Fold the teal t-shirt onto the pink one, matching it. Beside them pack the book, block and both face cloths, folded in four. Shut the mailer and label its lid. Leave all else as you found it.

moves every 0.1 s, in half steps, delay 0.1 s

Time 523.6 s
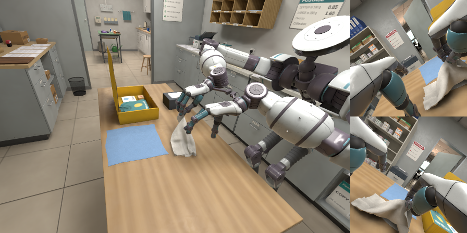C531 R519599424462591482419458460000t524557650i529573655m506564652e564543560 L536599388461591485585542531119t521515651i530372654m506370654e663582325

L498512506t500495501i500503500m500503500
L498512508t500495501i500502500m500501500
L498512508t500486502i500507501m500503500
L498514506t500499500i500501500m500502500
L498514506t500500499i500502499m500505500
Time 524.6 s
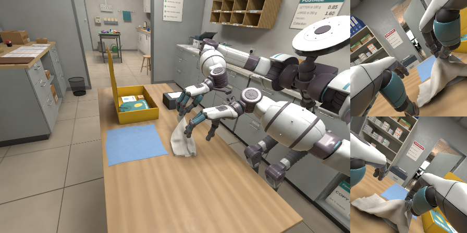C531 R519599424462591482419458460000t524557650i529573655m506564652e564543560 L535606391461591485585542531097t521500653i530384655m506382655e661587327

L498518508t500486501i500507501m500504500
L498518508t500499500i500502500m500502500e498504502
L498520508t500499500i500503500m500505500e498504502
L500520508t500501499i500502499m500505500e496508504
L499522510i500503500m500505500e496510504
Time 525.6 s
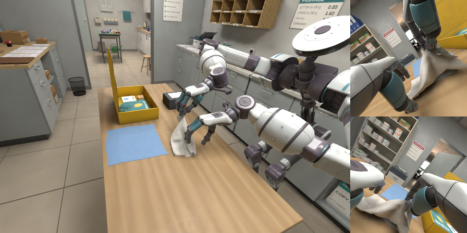C531 R519599424462591482419458460000t524557650i529573655m506564652e564543560 L534617396461591485585542531074t522490653i530396655m506396655e659592329

L498516504t500496500i500505500m500504500
L492514502t500497500i500504500m500504500
L488514499t500496500m500502500
L486512495i500503500m500502500
L482506493t501486498i500510499m500506499
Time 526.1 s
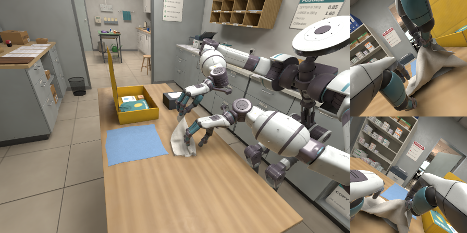C531 R519599424462591482419458460000t524557650i529573655m506564652e564543560 L533621397461591485585542531061t522483653i530403655m506402655e658595330

L480504493t500499500i500502500m500502500e492494504
L482502495502500498500t500499500i500501500m500502500
L484502495t500498500i500502500m500501500
L490502495500500498500t500501500i500501500m500501500
L496504498500500496500t500498500i500503500m500504500
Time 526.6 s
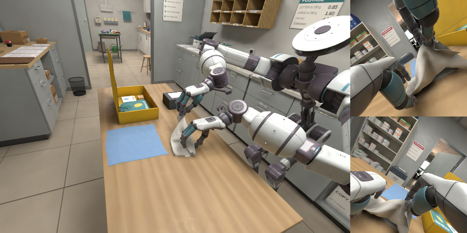C531 R519599424462591482419458460000t524557650i529573655m506564652e564543560 L528622395462591486586541532050t522477653i529408654m506406654e656594332

L500502500502500496500t499496500i500504500m500505500
L500502500502500496500m500505500
L500504500502500496500t500496500i500504500m500505500
L500504500502500494500t500497500i500504500m500505500
Lt500497500i500504500m500505500
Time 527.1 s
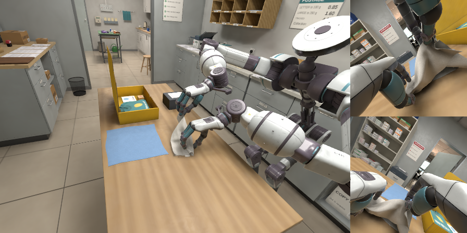C531 R519599424462591482419458460000t524557650i529573655m506564652e564543560 L527623395465593487587537532039t521472653i529413654m506413654e655594332

L502502500500500496500t500496500i500504500m500505500
L504504500500500496500t500496500i500504500m500505500
L502502500502500496500t500495500i500504500m500505500
L502502500502500496500t500493500i500504500m500505500
L504502502502500494500t500496500i500504500m500505500
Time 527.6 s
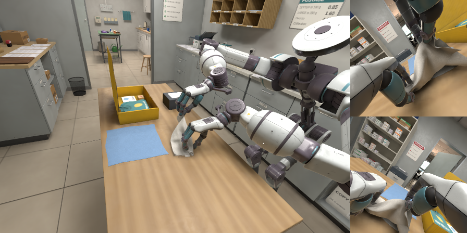C531 R519599424462591482419458460000t524557650i529573655m506564652e564543560 L528624395468594488588534532028t521468653i529419654m506420654e655593332

L508504502t500496500i500505500m500505500
L510502505t500496500i500505500m500505500
L510502503t500496500i500505500m500505500
Lt500496500i500505500m500505500
L500502500t500496500i500505500m500505500
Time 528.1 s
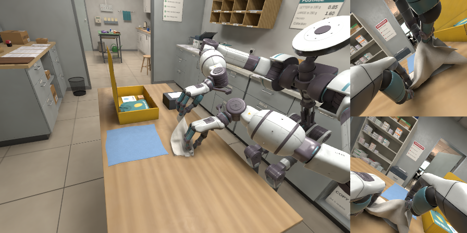C531 R519599424462591482419458460000t524557650i529573655m506564652e564543560 L530625396471595489589531533011t522460653i529427655m506429655e655593332

Lt500496500i500505500m500505500
Lt500495500i500506500m500505500
Lt500495500i500506500m500505500
Lt500495500i500507499m500504500
Lt500494500
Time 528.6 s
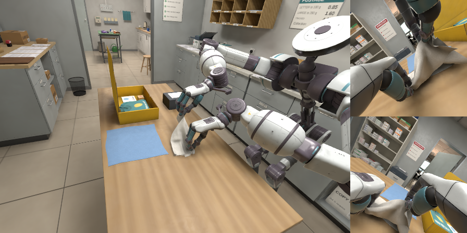C531 R519599424462591482419458460000t524557650i529573655m506564652e564543560 L530625396471595489589531533000t522454654i529434656m506437655e655593332

Lt500495499i500506498m500502499
Lt501480493i499515494m500507496
L500498498t504466485i499524489m501512493
R500500500500500498500 L504488496t505459480i498529486m501514492
L506478492500500502500e506484492
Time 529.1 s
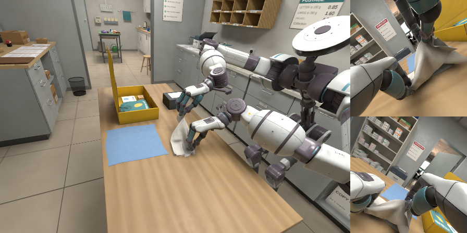C531 R519599424462591482419458460000t524557650i529573655m506564652e564543560 L530625396471595489589531533000t521453654i529436655m507439655e655593332

R502500500502500498500 L509474490
R504502500502500496500 L508474492
R504502500 L508476492498500502500
R504502502500500496500 L510478493
R508502504502500494500 L514478495500500498500
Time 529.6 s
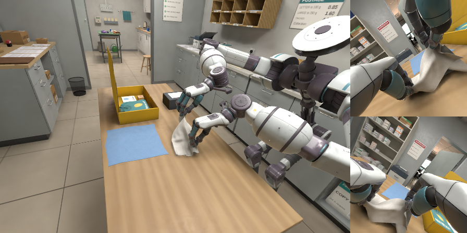C531 R520599424464592483418460459000t524557650i529573655m506564652e564542560 L532618394469595488589533533000t523453654i531436655m511439655e657590330

R512502507504500494500 L518476495502500496500
R518502507504500492500 L524476497502500496500
R524504509502500492500 L530478500502500496500e513480489
R529504512502500492500 L534480502502500494500
R533504514504500492500e506486508 L538480506
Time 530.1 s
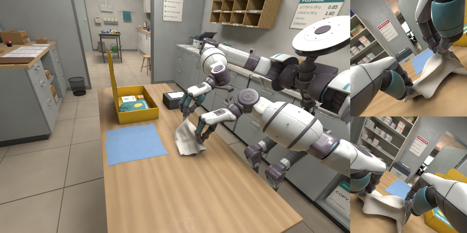C531 R525601426470594485415467458000t524557650i529573655m506564652e565541561 L539612393472596490590530533000t523453654i531436655m511439655e660586327

R533504514504500492500 L538486508500500494500
R535506514504500492500 L538490508502500494500
R533504516507500490500 L535492510502500492500
R533504516507500488500 L535496512505500488500e506486496
R535504516507500488500 L537496514505500488500e504486498
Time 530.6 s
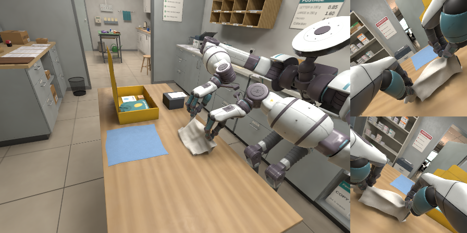C531 R534602431478597489413475457000t524558650i529573656m506564652e566540564 L549609395478597492591524534000t523453654i531436655m511439655e664584325

R539506516507500488500 L539498516505500488500e506486494
R541506516507500486500 L543500516505500486500e504492496
R541504518507500486500 L545498517505500486500e504494496
R545504521507500488500 L547498519505500488500e504494498
R547504521507500488500 L549500521505500488500e504494498
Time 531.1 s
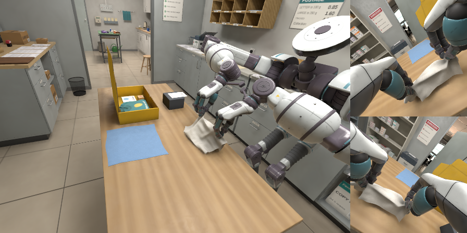C531 R544603435487599494411486456000t524558650i529573656m506564652e567537566 L560609399487599496593514534000t523453654i531436655m511439655e665581324

R549502521507500488500 L549498521505500488500e504492498
R545506521507500488500 L547500519503500488500
R527504512 L527500512
L508500504
R498500500500500498500
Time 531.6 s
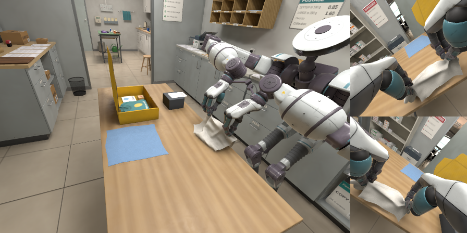C531 R557604440496600498410496456000t524558650i529573656m506564652e568536568 L572608404496600498594505535000t523453654i531436655m511439655e667580323

R498500500
hold
hold
hold
hold
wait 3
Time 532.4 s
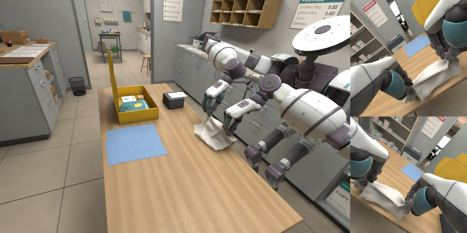C531 R556604440497600498410496456000t524558650i529573656m506564652e568536568 L572608404496600498594504535000t523452654i531436655m511439655e666580323

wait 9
R496508498500500498500 L496508498502500498500
R492514498502500498500 L494516498502500496500
R490518495502500498500 L492518498
R490518495502500496500 L490518497500500498500
R490516495 L490516495502500496500
R490516495500500498500e498500494 L492514496
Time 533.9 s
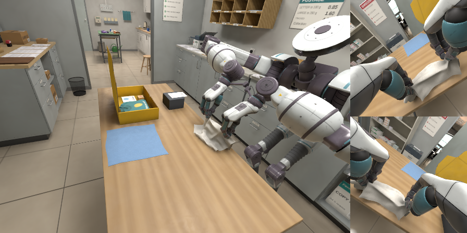C531 R554608440499600500410499456000t524558650i529573656m506564652e567538567 L571612404498600499594502535000t523452654i531436655m511439655e666582323

R488518495500500496500 L490514495502500498500
R488518495502500496500 L490514495500500496500
R486516493502500496500 L488512495500500496500
R484518493502500496500 L488514495502500496500
R484518493502500496500 L488514495502500496500e498498502
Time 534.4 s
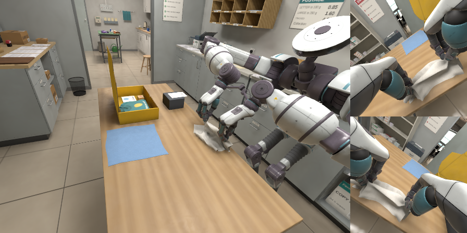C531 R551612438502600501410502456000t524558650i529573656m506564652e566539565 L568616402502600500594498535000t523452654i531436655m511439655e665584324

R484518493502500496500 L488512495502500496500
R484518493 L488512493502500496500
R484520495502500496500 L488514493502500496500
R482518493 L486512495500500496500
R484518493500500498500 L486514495500500496500
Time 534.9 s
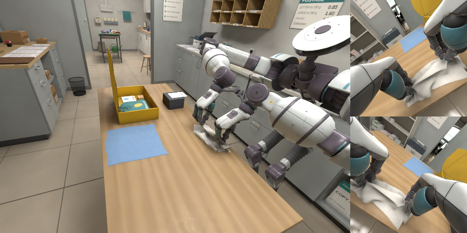C531 R548617437505600503411506456000t524558650i529573656m506564652e565541562 L565619401505600502594494535000t523452654i531436655m511439655e664585325

R482518495 L486514493
R484516491502502500500 L486512493500500498500
R484518491504502498500 L484512491500500498500
R482518493 L484512493500500498500
R482518493e497500490 L484512493500498498500
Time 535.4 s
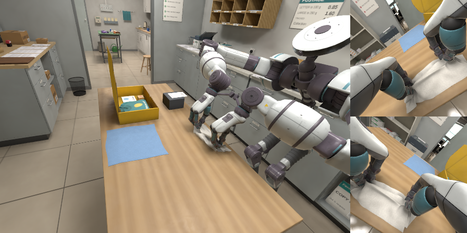C531 R543622434508600504411509456000t524558650i529573656m506564652e563544559 L561623399508600503594491534000t523452654i531436655m511439655e663586326

R484514493502500500500 L484510495500498496500
R490508495 L490506497
L496502498
hold
hold
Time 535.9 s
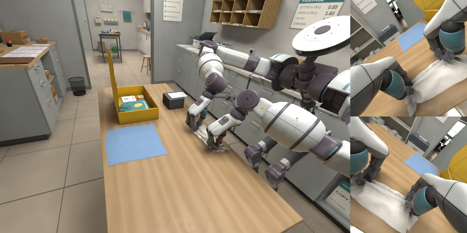C531 R540625433510599504411511456000t524558650i529573656m506564652e563545557 L558625398510599504593490534000t523452654i531436655m511439655e661587327

hold
hold
R500500500500500500500t501523489i500473489m501494497 Lt503463483i497526488m496512493
Rt499510496i500482493m501499499 Lt501476491i498515493m496507495
R500500500500500502500t497491502i499496498m500508502 L500500502498500500500t500495498i499499499m498496499
Rt496489503i498497499m500506502 Lt499497499i499499499m500496500
